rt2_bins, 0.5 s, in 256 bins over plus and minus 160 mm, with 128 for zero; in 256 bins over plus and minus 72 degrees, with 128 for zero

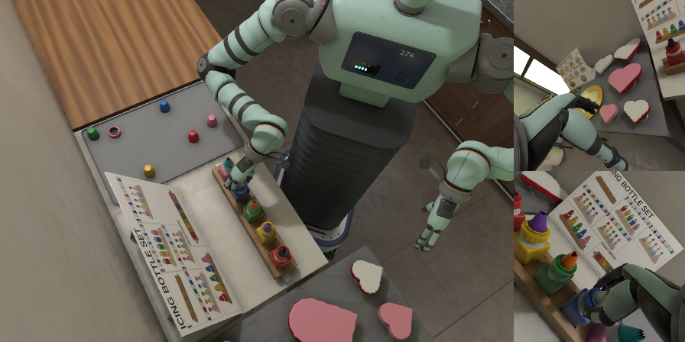R 357 -254 109, 0 2 -100, 81 -59 -1, 29, tips 12 18 104, 18 59 105, 3 61 105. L 375 210 244, 0 0 -100, -100 0 0, 81, tips 13 10 103, 18 -89 104, 3 -90 105. Base. Camera 800 -135 1137, -44 -8 -90, -31 95 7

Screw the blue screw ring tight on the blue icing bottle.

0 128 128 128 127 128 96 210 128 128 128 128 128 128 128 128 128 128 128 128 128 128 128 0 128 128 128 128 128 128 128 128 128 128 128 128
